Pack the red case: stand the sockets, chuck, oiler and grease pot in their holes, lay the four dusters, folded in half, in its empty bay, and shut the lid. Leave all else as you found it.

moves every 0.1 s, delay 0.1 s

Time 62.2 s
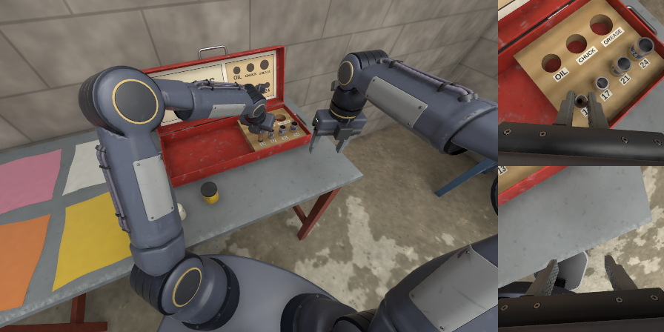C552 R556605347500600500600500506069e576538271 L512628394519587546593500463018e453543314

L500503498
L500504499
L500503499
L500502499
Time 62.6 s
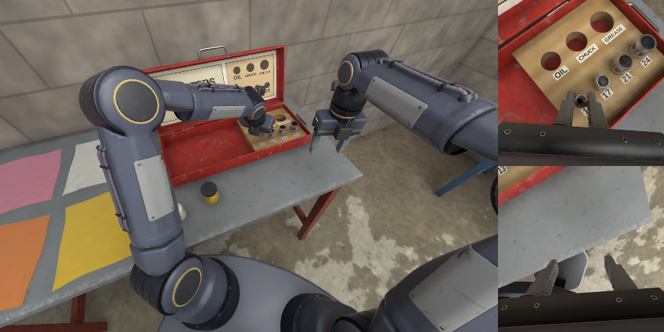C552 R556605347500600500600500506069e576538271 L512629394518587546593500463018e454544315

L500503499
L500503499
L500503499
L500503499
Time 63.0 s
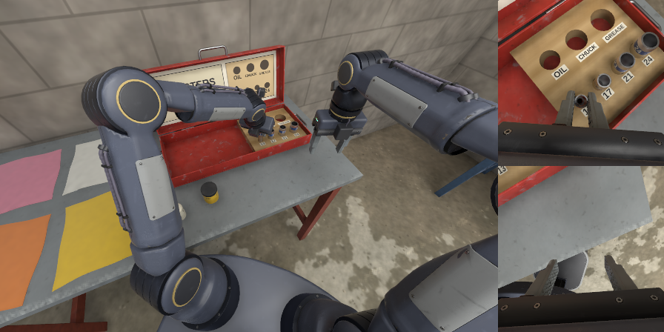C552 R556605347500600500600500506069e576538271 L512631394519587546593500463018e454544315

L500503499
L500503499
L500502499
L500502499
